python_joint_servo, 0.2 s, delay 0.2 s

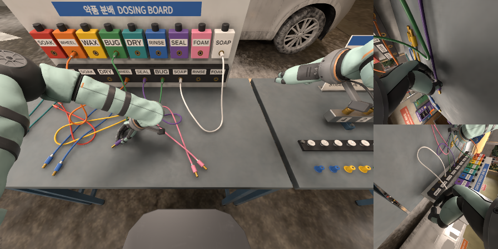R joints 122 103 -105 132 83 -49 -16, 498 -302 1076, 69 -41 -60, 31 91 -27, 0, tips 15 32 90, 15 48 92, 6 37 62. L joints 101 42 -114 102 126 -125 136, 417 253 849, -60 54 -59, -77 -58 26, 5, tips 15 -39 101, 14 -56 94, 2 -55 107. Torso joints 215. Base. Head 0 45. Camera 155 -2 1327, 58 0 -81, 0 -100 0
right.servo_j([2.122, 1.792, -1.837, 2.296, 1.456, -0.861, -0.277])
right.gripper.move(0.000)
right.move_thumb(0.015, 0.032, 0.090)
right.move_index(0.015, 0.048, 0.092)
right.move_middle(0.006, 0.037, 0.062)
left.servo_j([1.768, 0.739, -1.998, 1.787, 2.195, -2.174, 2.376])
left.gripper.move(0.005)
left.move_thumb(0.015, -0.039, 0.101)
left.move_index(0.014, -0.056, 0.094)
left.move_middle(0.002, -0.055, 0.107)
torso.move(0.215)
base.move(0.000, 0.000, 0.000)
head.move(0.000, 0.785)

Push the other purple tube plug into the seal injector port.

right.servo_j([2.122, 1.796, -1.837, 2.299, 1.456, -0.860, -0.279])
right.move_thumb(0.015, 0.031, 0.091)
right.move_index(0.016, 0.047, 0.091)
left.servo_j([1.852, 0.750, -1.965, 1.893, 2.213, -2.238, 2.357])
left.gripper.move(0.000)
left.move_thumb(0.017, -0.066, 0.082)
left.move_index(0.016, -0.046, 0.091)
left.move_middle(0.004, -0.041, 0.102)
